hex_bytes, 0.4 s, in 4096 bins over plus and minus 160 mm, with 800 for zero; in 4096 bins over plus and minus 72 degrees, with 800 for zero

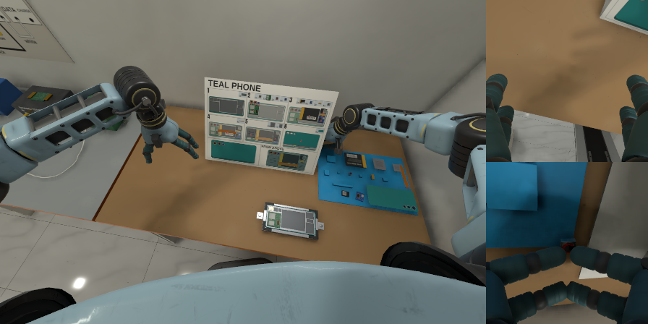R 314 647 477, -17 96 23, -98 -18 3, 3, tips 19 -8 109, 19 10 110, -19 6 108, -19 -7 108. L -206 476 318, 0 100 0, 99 0 11, 112, tips 19 66 131, 19 -66 131, -19 -66 131, -19 66 131. Base. Camera 665, 0 86 51, 100 0 0

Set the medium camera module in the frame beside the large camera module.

7EF8127CE800800800FFF800800800800800800800800800800800800800800800800800800000800800800800800800800800800800800800800800800
